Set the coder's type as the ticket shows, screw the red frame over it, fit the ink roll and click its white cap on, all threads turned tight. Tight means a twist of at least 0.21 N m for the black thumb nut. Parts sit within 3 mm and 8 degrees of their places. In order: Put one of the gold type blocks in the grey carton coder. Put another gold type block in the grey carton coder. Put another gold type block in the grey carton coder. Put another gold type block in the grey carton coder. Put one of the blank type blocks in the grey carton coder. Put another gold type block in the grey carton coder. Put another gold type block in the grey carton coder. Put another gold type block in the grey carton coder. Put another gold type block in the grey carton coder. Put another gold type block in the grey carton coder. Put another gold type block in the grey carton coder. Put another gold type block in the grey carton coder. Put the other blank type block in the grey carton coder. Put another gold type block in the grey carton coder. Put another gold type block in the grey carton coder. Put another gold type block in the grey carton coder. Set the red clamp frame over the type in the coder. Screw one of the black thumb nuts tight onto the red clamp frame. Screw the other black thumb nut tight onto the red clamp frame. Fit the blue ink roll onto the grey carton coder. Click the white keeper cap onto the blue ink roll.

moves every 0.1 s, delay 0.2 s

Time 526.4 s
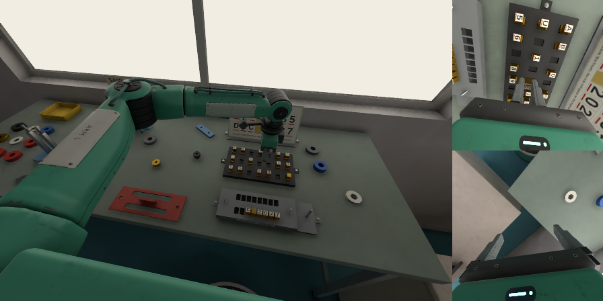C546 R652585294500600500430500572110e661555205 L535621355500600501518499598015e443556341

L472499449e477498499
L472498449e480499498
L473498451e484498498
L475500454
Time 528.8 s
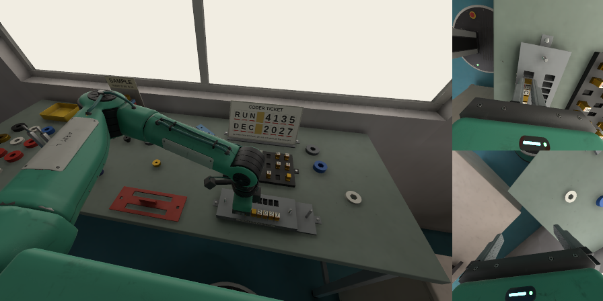C546 R652585294500600500430500572110e662555205 L513633312499600500518500598015e426562340

hold
hold
L499499499500500500515
hold
hold
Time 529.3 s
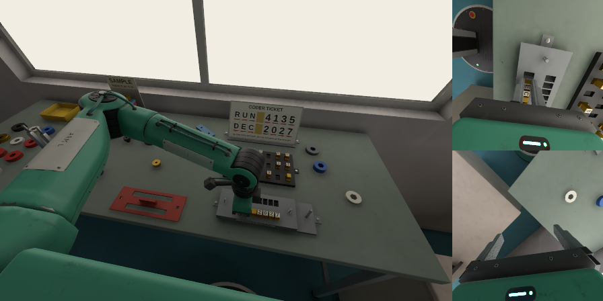C546 R652585294500600500430500572110e662555205 L513634312499600500518500598015e426563340

hold
L499493500
L499481501
L501476506
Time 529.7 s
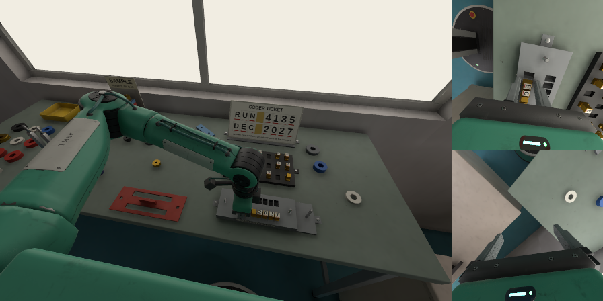C546 R652585294500600500430500572110e662555205 L513634312499600500518500598030e427563340

L505480515e501485501
L509488528
L514494541
L517498549
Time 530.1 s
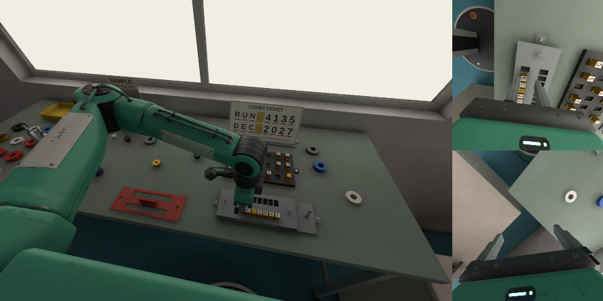C546 R652585294500600500430500572110e662556205 L513627314499600500518500598030e426558340

L518499551
L518499552e517499502
L518499552
L518499552
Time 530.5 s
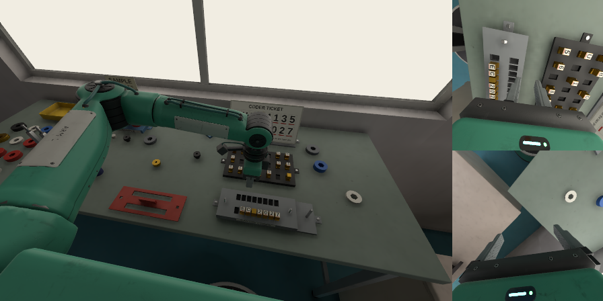C546 R652585294500600500430500572110e662555205 L521624335499600500518501598030e430557340

L518499551
L517499549
L515501545e529503499
L511507534e526504499
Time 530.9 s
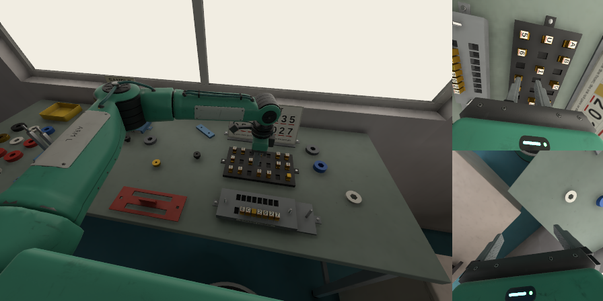C546 R652585294500600500430500572110e661555205 L529624358499600499518501598030e439558341

Re500500502 L506515520
L503520510
L500520503
L498518499
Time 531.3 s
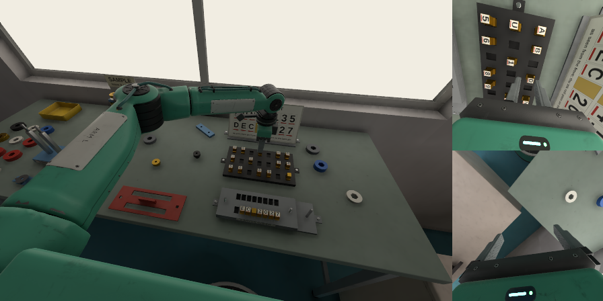C546 R652585294500600500430500572110e661555205 L535627373499600499518501598030e449559340

hold
hold
hold
hold
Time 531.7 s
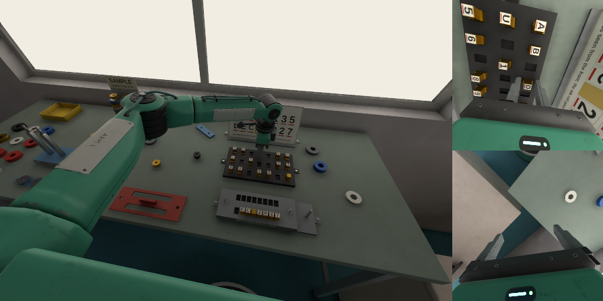C546 R652585294500600500430500572110e661555205 L535634374499600500518500598030e450564340

L499499500
L499500500500500500479
hold
L499499499
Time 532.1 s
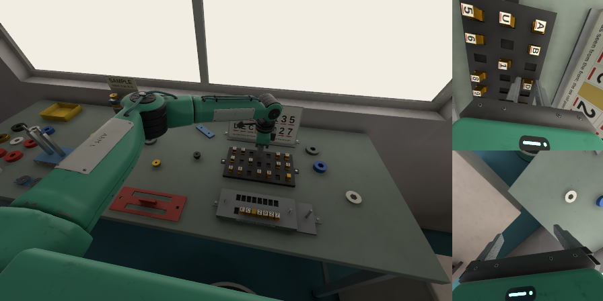C546 R652585294500600500430500572110e661555205 L535634375499600500518500598030e450564340

hold
L499496499
L499486499500500500494
L498474498
L495471491
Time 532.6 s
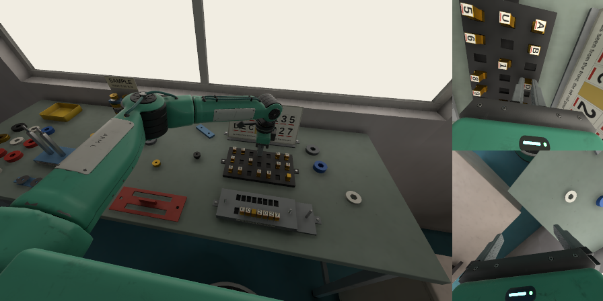C546 R652585294500600500430500572110e661555205 L535634375499600500518500598015e450564340

L491476482
L486485468
L480493457e472494501
L476497451e470494500
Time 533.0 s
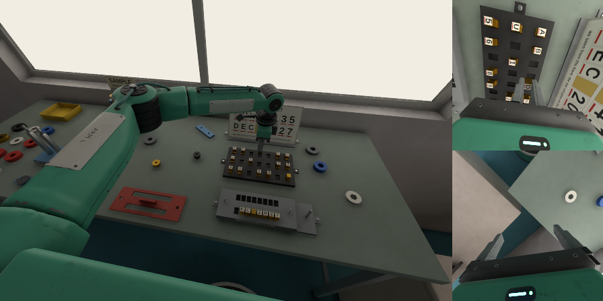C546 R652585294500600500430500572110e661555205 L533623371499600500518500598015e446558340

L475497449e472497499
L476498448e474499498
L476499448e478499498
L476499448e480499498
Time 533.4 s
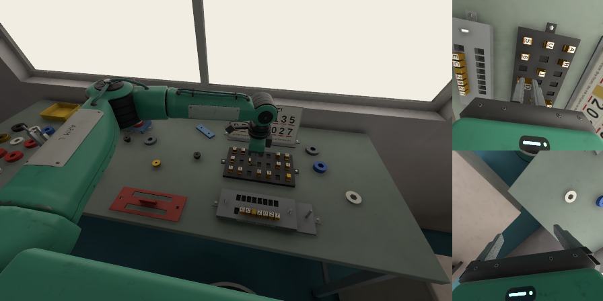C546 R652586294500600500430500572110e662555205 L524622351499600501518500598015e433556340

Re500501502 L476498449e483498497
L477499450e484499498
L479500454e490499498
L484506464
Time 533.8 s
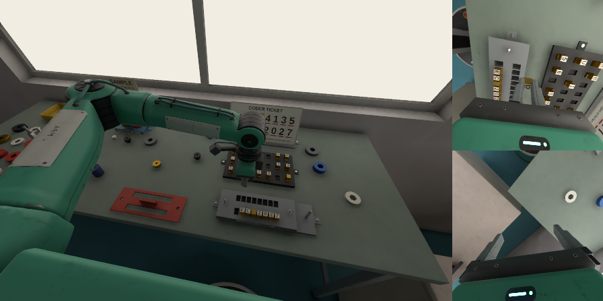C546 R652586294500600500430500572110e662556205 L514622329499600501518500598015e423555340

L491513476
L497518487
L500519495
L501511498
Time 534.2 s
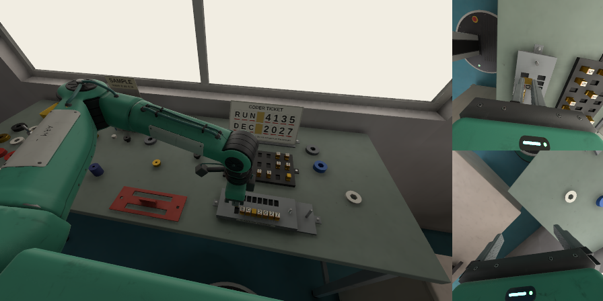C546 R652585294500600500430500572110e662555205 L508624314499600500518500598015e421556339

L500502499
hold
hold
hold
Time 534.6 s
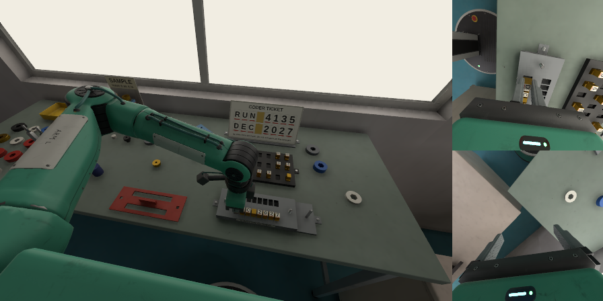C546 R652585294500600500430500572110e662555205 L508629312499600500518500598015e422559339

L499501500500500499500
L498502500
L498503500
L499503499
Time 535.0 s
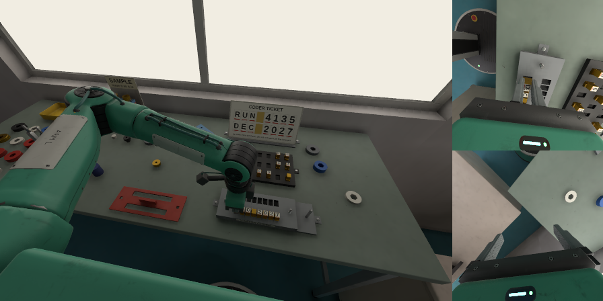C546 R652585294500600500430500572110e662555205 L508630312499600500518500598015e421560339

L500504499
L499504499
L499504499
L499503499
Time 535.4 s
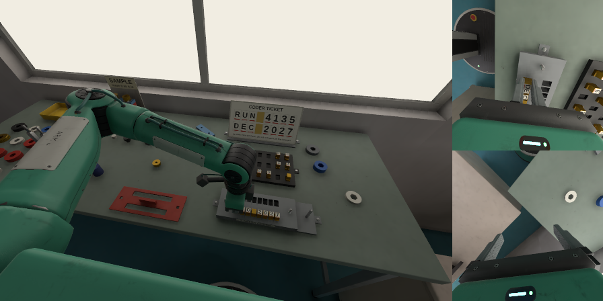C546 R652585294500600500430500572110e662555205 L508632312499600500518500598015e421561339

L499503500
L499503500
L499502499
hold
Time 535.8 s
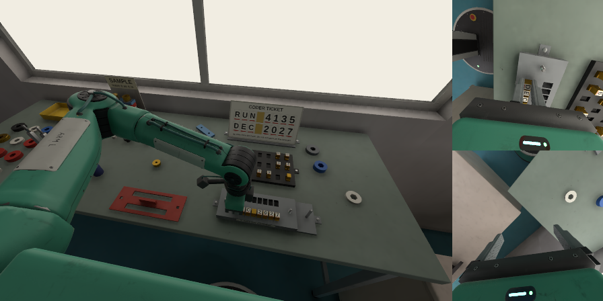C546 R652585294500600500430500572110e662555205 L508634313499600500518500598015e421562339

hold
hold
L499499499500500500515
hold
hold
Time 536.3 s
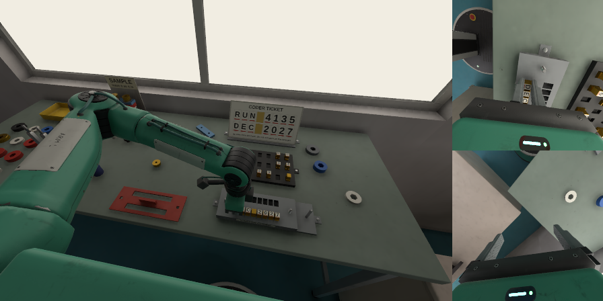C546 R652585294500600500430500572110e662555205 L508634312499600500518500598015e421563339

hold
L499493500
L499481501
L498476506
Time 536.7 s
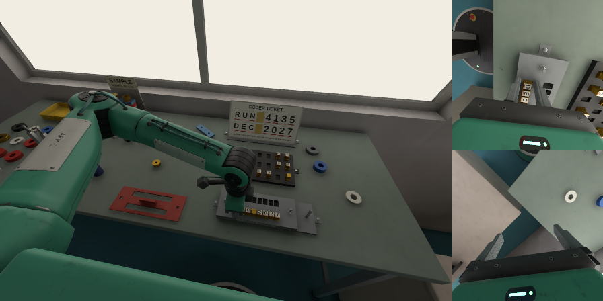C546 R652585294500600500430500572110e662555205 L508634312499600500518500598030e421563339

L497480515
L496487529
L494493543e487492496
L494497551
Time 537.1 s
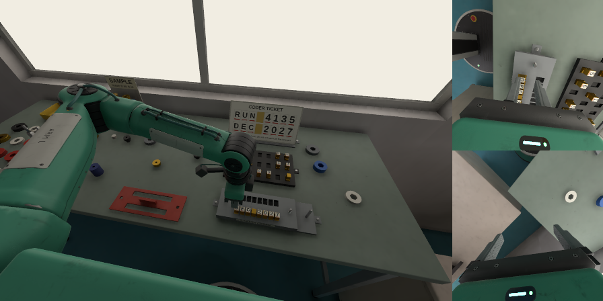C546 R652585294500600500430500572110e662555205 L508625318499600500518500598030e419558339

L494498553
L494499551
L494500547
L495506535
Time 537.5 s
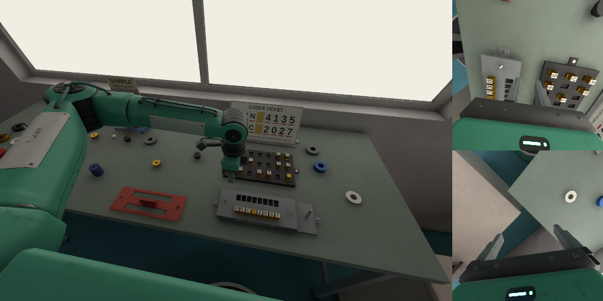C546 R652586294500600500430500572110e662555205 L505624340500600499518501598030e414556337

L497515521
L498520509e504507501
L499520502
L499515499
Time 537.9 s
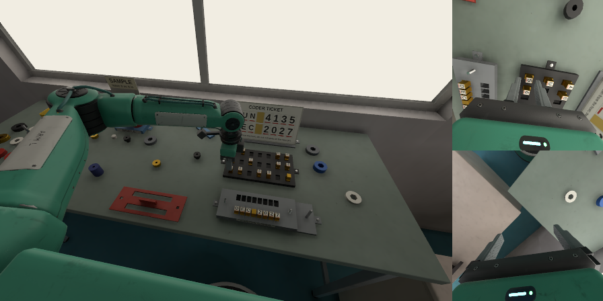C546 R652586294500600500430500572110e662555205 L504629353499600499518501598030e414559337

L499507499
hold
hold
hold
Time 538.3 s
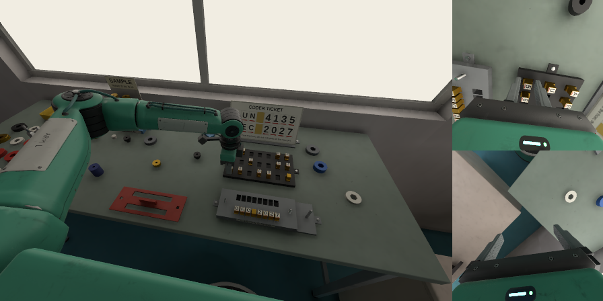C546 R652586294500600500430500572110e662555205 L504634354500600500518500598030e414561337

hold
L499500500501500500479
hold
L499499499
hold
L499497499500500500494
L499487499
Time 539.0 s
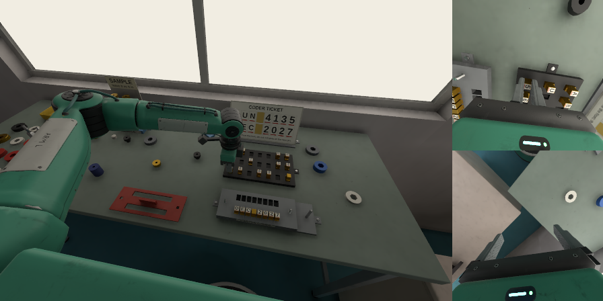C546 R652586294500600500430500572110e662555205 L504634354499600500518500598015e414561337

L500476498
L504472494
L510476488
L521484479
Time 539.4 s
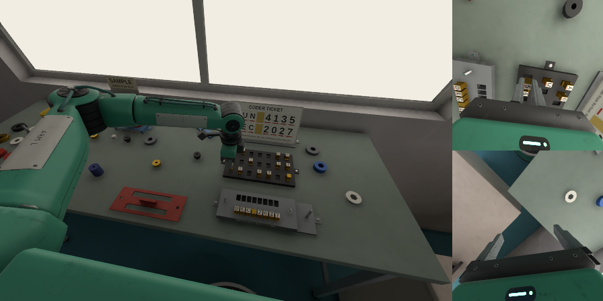C546 R652586294500600500430500572110e662555205 L504629354500600500518500598015e414559337

L529493470e529496506
L534497465e534498506
L536498463e538501506
Re500499502 L536498462e540501504
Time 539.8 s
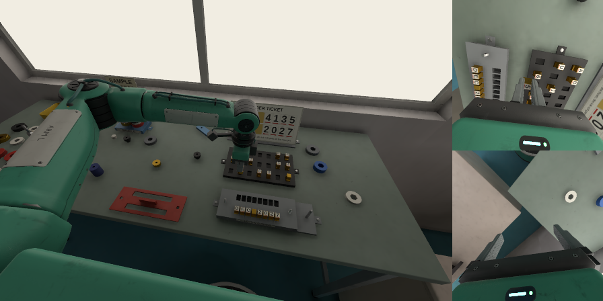C546 R652586294500600500430500572110e662555205 L515622343499600500518500598015e421555339

L535498462e542500502
L533499464e540503501
Re500500502 L531499469e537502499
L523507477e529506499
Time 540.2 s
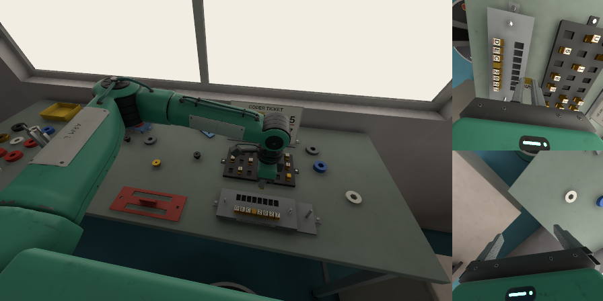C546 R652586294500600500430500572110e661556205 L531622327499600501518499598015e439555341

L515514485e520510498
L508516492
L502517497
L500510499
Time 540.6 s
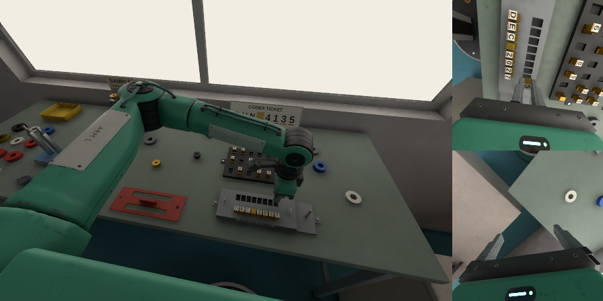C546 R652586294500600500430500572110e661555205 L540625319499600501518500598015e451557340

hold
hold
hold
L499500500
L499501500499500500500
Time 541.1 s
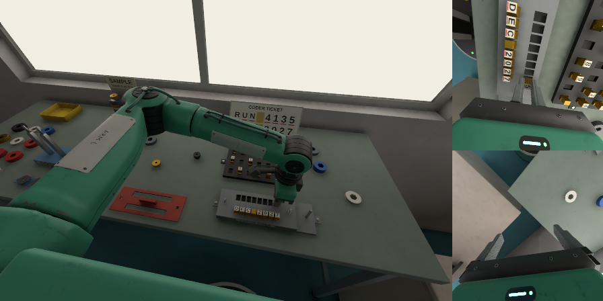C546 R652586294500600500430500572110e661555205 L541630318499600501518500598015e453560340

L499502500
L499502500
L498504500
L498506500
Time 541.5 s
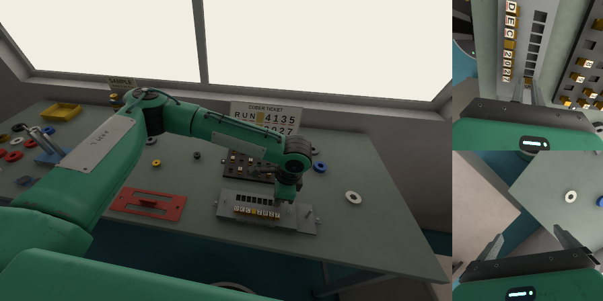C546 R652586294500600500430500572110e661555205 L541630319499600500518501598015e453561340

L499499500
hold
hold
hold
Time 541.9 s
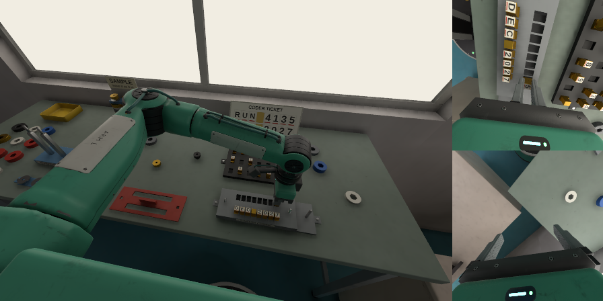C546 R652586294500600500430500572110e662555205 L541630319499600500518500598015e452561340

hold
hold
L499494499
L499489499
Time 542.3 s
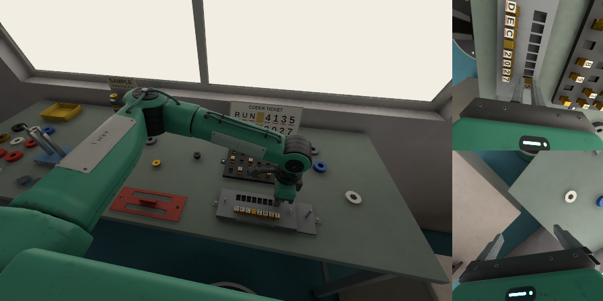C546 R652586294500600500430500572110e661555205 L541630319499600500518500598015e453561340

L499493499
L498500499
L498504499
L499504499
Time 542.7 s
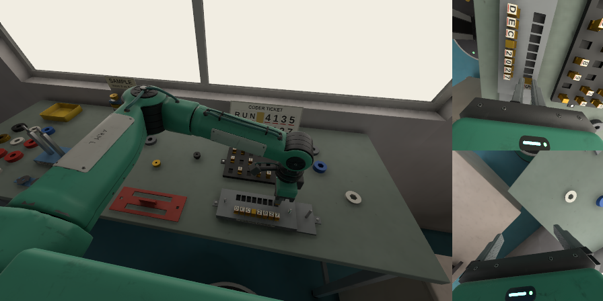C546 R652586294500600500430500572110e661555205 L541628319499600500518500598015e452560340

hold
hold
L499499500
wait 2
L499500499501500501500
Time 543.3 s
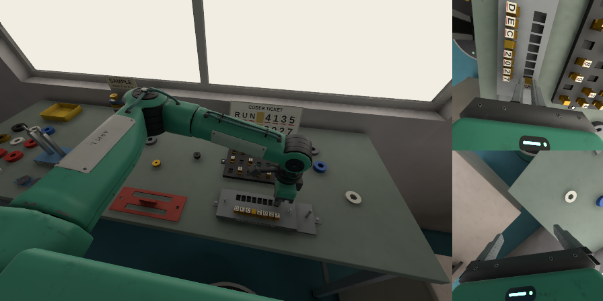C546 R652586294500600500430500572110e661555205 L541630319499600500518500598015e452561340

L498502499
L498503500
L499503500
L499503500
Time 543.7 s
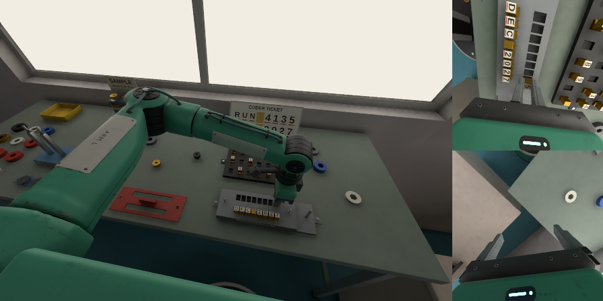C546 R652586294500600500430500572110e661555205 L541631319498600500518500598015e453561340

L499505500
L499505500
L499503500
L499503499
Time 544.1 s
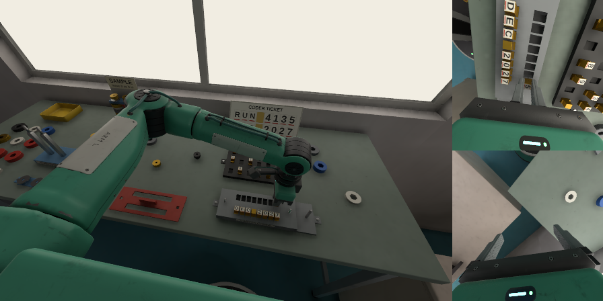C546 R652586294500600500430500572110e661555205 L541633319498600500518500598015e453562340

L499503499
L500502499
hold
hold
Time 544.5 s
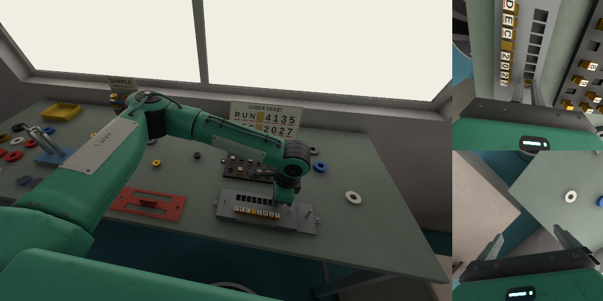C546 R652586294500600500430500572110e661555205 L541634319498600500518500598015e453563340

L499499499
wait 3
L499499499500500500515
hold
hold
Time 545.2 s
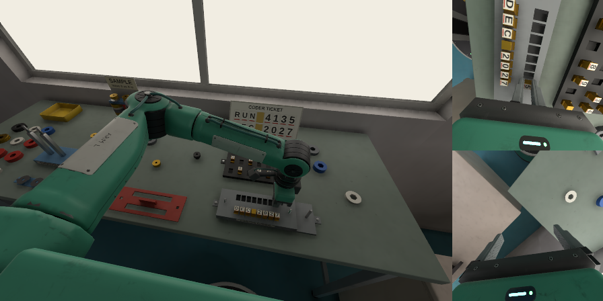C546 R652586294500600500430500572110e661555205 L541634319498600501518500598016e453563340

hold
hold
L499490500
L500480501
L501478509
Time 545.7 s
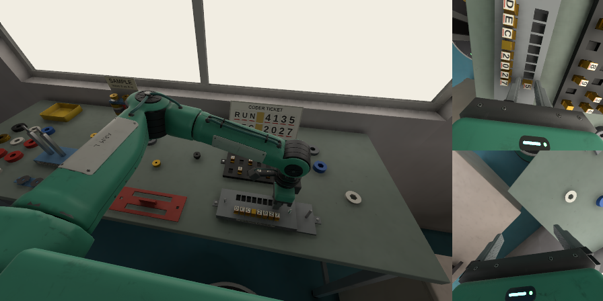C546 R652586294500600500430500572110e661555205 L541634319498600500518500598030e453563340

L503481519
L507488532500500499500
L510496544
L511499551e508498499
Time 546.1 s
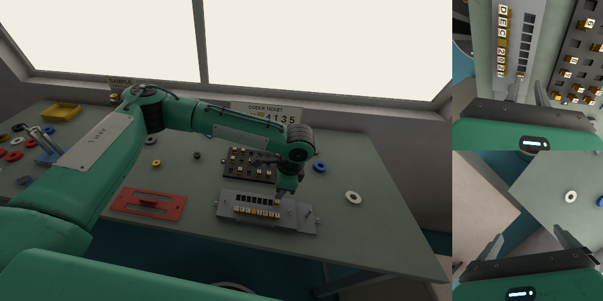C546 R652586294500600500430500572110e661555205 L543625325498600500518500598030e453559340

L511498551
L510498548
L509501542
L505509530
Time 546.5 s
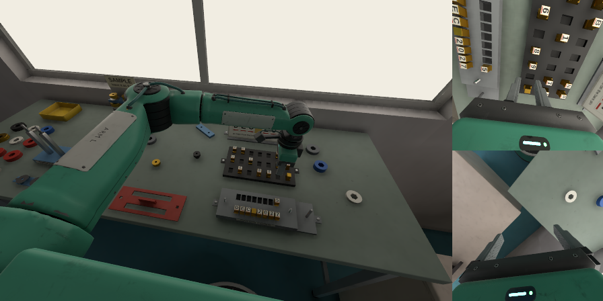C546 R652585294500600500430500572110e661555205 L548623347499600500518501598030e455557339

L502518517
L500522507
L500520501
L500512498e503505498
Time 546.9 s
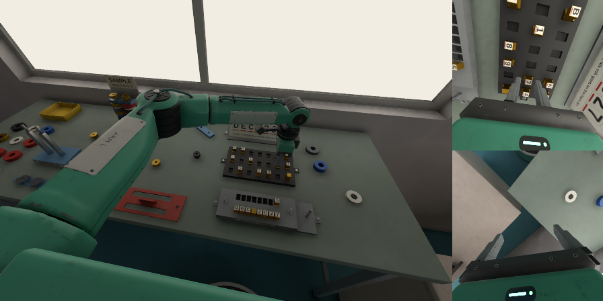C546 R652585294500600500430500572110e661555205 L550629359499600500518501598030e460561338

L499504498
hold
hold
L500499500500500499500
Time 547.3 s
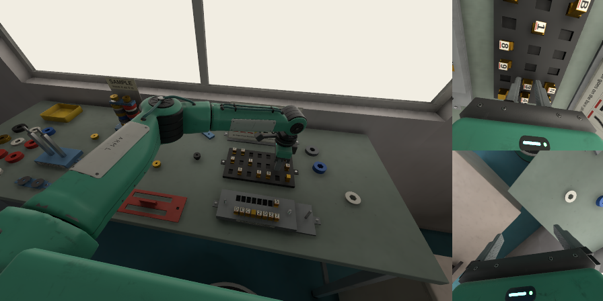C546 R652586294500600500430500572110e661555205 L550635359499600500518500598030e461565338

L501499500500500499479
L500499500
hold
hold
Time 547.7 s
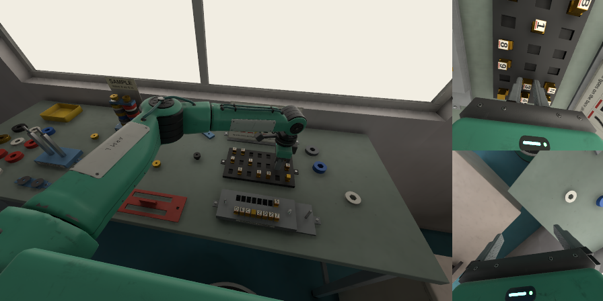C546 R652586294500600500430500572110e661556205 L550635359499600500518500598016e461566338

L499497499
L499486499500500500494
L498475498
L496471492
L493474483
